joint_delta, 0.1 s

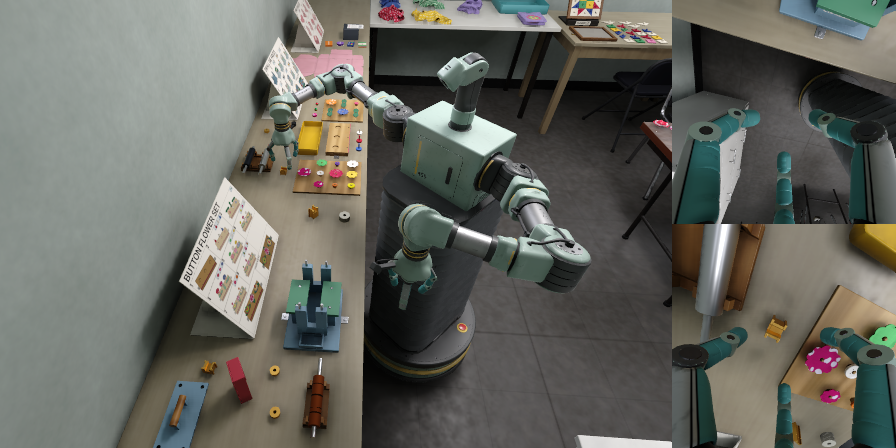R joints 81 107 -93 99 -117 93 15, 233 -642 78, 0 1 -100, -63 77 1, 92, tips 0 -54 147, 47 27 147, -46 27 147. L joints 107 44 -93 109 -114 115 -64, 457 211 236, 0 0 -100, 0 -100 0, 63, tips 0 40 146, 34 -20 147, -34 -20 147. Torso joints 339. Base. Camera 981 541 1056, -47 -54 -70, -76 66 0

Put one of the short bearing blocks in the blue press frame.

R498498474483514465499501t500500500i500501500m499500500 L500500500500500500499501t500500500i501499500m499499500 B500500500
